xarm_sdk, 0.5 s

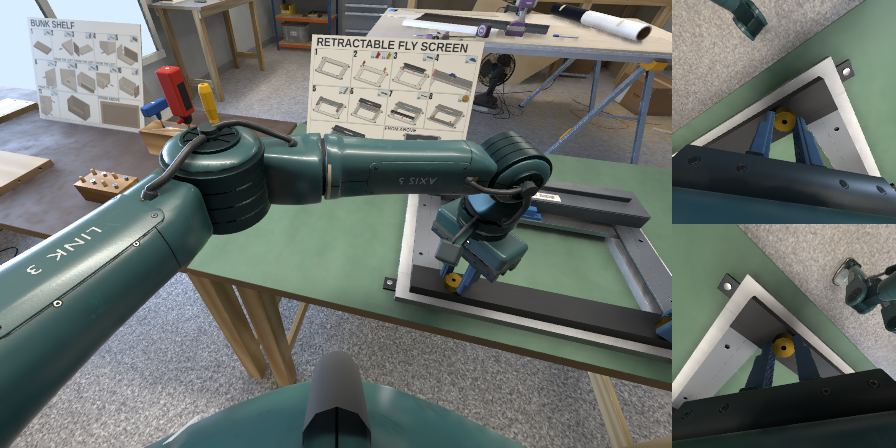R 305 -478 52, 1 1 -100, -65 76 0, 25. L 382 -191 54, 0 -1 -100, 87 50 0, 25. Base. Head 0 45. Camera 112 0 441, 71 0 -70, 0 -100 0
right.set_servo_cartesian([304.6, -477.5, 52.3, 179.8, 0.8, -139.5])
right.set_gripper_position(195)
left.set_servo_cartesian([381.7, -191.1, 54.1, -179.8, 0.9, 119.9])
left.set_gripper_position(195)
base.move(0.0, 0.0, 0.0)
head.move(0.1, 44.6)

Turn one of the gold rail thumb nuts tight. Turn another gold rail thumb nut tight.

right.set_servo_cartesian([304.5, -478.5, 53.3, 179.8, 0.7, -144.3])
right.set_gripper_position(153)
left.set_servo_cartesian([381.5, -191.4, 54.1, -179.9, 0.8, 114.7])
left.set_gripper_position(150)
base.move(0.0, 0.1, 0.0)
head.move(0.1, 44.5)
